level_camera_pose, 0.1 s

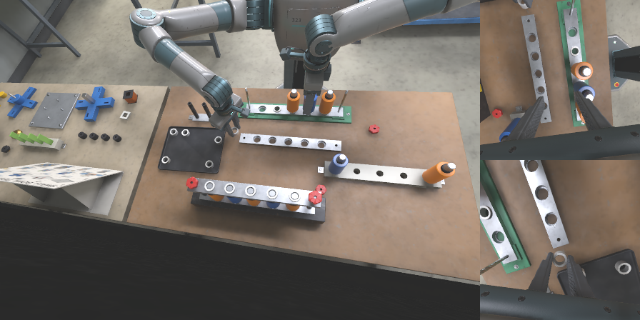R -150 776 462, 1 100 8, -61 6 -79, 30. L 127 667 485, -1 100 2, 16 -1 99, 68. Base. Camera 844, -15 91 39, 99 16 0
R463694366501600508439506421030 L532667371499600502516499599068 B500500500

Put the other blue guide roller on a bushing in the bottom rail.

R475694379502599511457511411000 L540667354499600501516499599068
